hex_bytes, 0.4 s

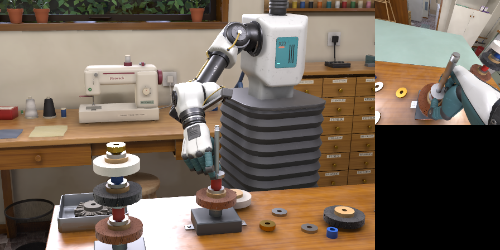R 73 421 1113, 40 91 -7, -17 0 -99, 25, tips 17 19 107, 17 74 108, 6 45 62, -10 42 56, -22 42 51. Base. Camera 551, 0 25 97, 100 0 0

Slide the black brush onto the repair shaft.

8118037E0800800800AF77F47EF8017F98127FB8007F986B8047EC8438027E9850800800800
